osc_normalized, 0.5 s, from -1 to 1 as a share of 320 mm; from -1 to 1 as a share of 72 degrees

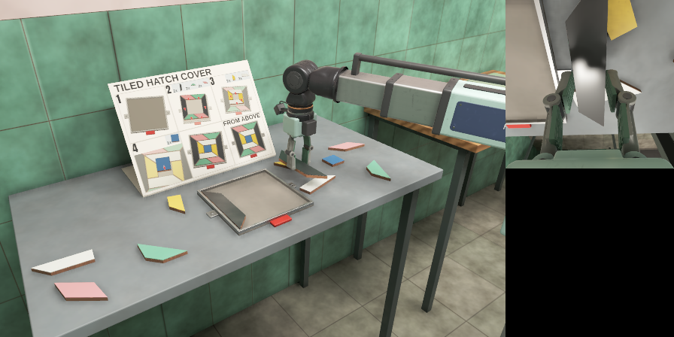R 311 -582 896, -1 0 -100, -100 1 1, 37. Base. Camera 930 160 1384, -47 -75 -47, -84 55 -3

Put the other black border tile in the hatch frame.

[0.175, 0.034, -0.040, 0.004, 0.000, -0.006, 0.30, 0.000, 0.000, 0.000]
